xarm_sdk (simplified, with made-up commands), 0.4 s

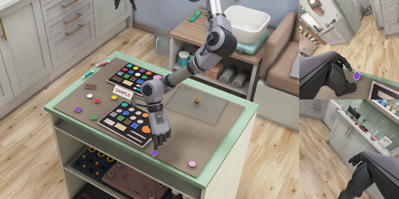R 544 -326 104, 0 0 -100, 100 0 0, 96, tips 15 -12 123, 26 105 124, 5 106 125, -16 106 122, -40 102 103. L 135 690 64, 0 0 -100, 49 -87 0, 20, tips 15 -22 124, 23 -71 125, 5 -44 74, -11 -40 66, -27 -38 60. Base. Camera -82 1749 1222, 17 -74 -65, -97 -23 0
right.set_servo_cartesian([544.2, -326.2, 103.6, 180.0, 0.0, 90.0])
right.set_gripper_position(850)
right.move_thumb(15.0, -12.1, 123.1)
right.move_index(25.9, 105.4, 124.4)
right.move_middle(5.0, 106.3, 125.3)
right.move_ring(-16.1, 106.2, 121.7)
right.move_little(-39.7, 102.0, 103.2)
left.set_servo_cartesian([135.2, 690.4, 63.8, 179.8, -0.2, 29.4])
left.set_gripper_position(176)
left.move_thumb(15.1, -22.5, 124.1)
left.move_index(22.7, -71.2, 125.4)
left.move_middle(5.0, -43.6, 74.2)
left.move_ring(-11.3, -39.7, 65.6)
left.move_little(-27.1, -37.7, 59.6)
base.move(0.0, 0.0, 0.0)

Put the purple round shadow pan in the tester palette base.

right.set_servo_cartesian([544.1, -327.0, 103.7, 180.0, 0.0, 90.0])
left.set_servo_cartesian([132.0, 704.1, 44.3, 180.2, -0.2, 30.3])
left.set_gripper_position(187)
left.move_thumb(15.1, -21.8, 124.2)
left.move_index(22.6, -71.9, 125.5)
left.move_middle(5.0, -43.6, 74.5)
left.move_ring(-11.4, -39.5, 65.8)
left.move_little(-27.0, -37.5, 60.0)
base.move(0.0, 0.1, 0.0)
